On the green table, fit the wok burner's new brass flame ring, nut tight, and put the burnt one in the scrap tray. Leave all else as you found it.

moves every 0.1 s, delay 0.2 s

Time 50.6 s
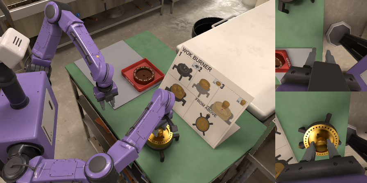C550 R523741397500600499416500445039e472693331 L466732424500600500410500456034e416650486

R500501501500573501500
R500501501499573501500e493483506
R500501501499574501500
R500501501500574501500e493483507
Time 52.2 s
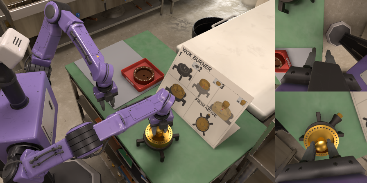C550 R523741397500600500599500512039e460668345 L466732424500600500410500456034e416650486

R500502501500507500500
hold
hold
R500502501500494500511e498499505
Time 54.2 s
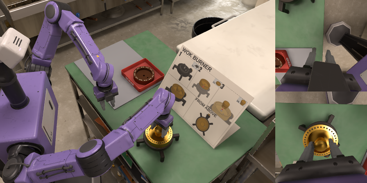C550 R523741397499600500420500559050e467679335 L466732424500600500410500456034e416650486

R500500499500427500500
R500500500500427500500e507520495
R500500500500427500500
R500500500500426500500
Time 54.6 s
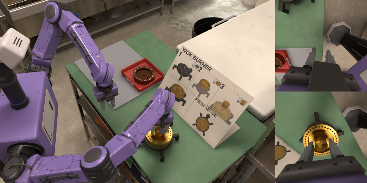C550 R523741397500600499403499474050e470685333 L466732424500600500410500456034e416650486

R500500500500426500500e505520497
R500499500500426500500
R500500500500427500500e505522499
R501500500500427500500
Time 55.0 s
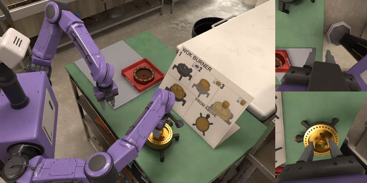C550 R523741397500600499461499408050e472692331 L466732424500600500410500456034e416650486

R500500500500427501500e503522501
R500500500500427501500
R500500500501427500500
R500500500501426500500e502520502
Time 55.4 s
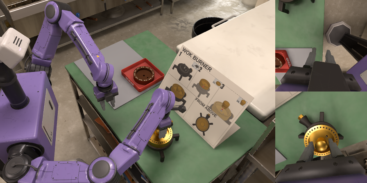C550 R523741397500600499547499412050e473699331 L466732424500600500410500456034e416650486

R500500500500430500500e501524504
R499500500500451500500
hold
R500500500500493500500
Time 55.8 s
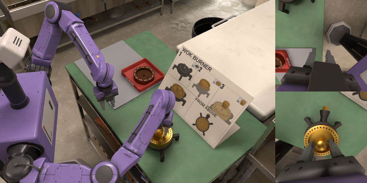C550 R523741397500600500598500480050e474706332 L466732424500600500410500456034e416650486

hold
hold
R500500500500506500460
R500500500500515500460
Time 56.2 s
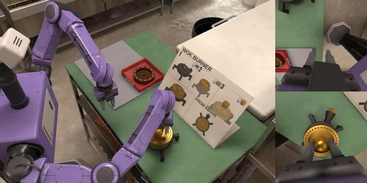C550 R523741397500600500600500492050e474709333 L466732424500600500410500456034e416650486

R500499500500535500460e500493499
R500499500500554500490
R500499500500568500490
R500500500499573500490e497479496
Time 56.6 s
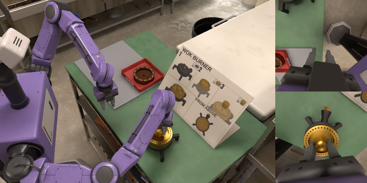C550 R523741397500600500594500467039e474708333 L466732424500600500410500456034e416650486

R500500500499574500500
R500500500499573500500e497481499
R500500500499573500500
R499500500499573500500e497481501
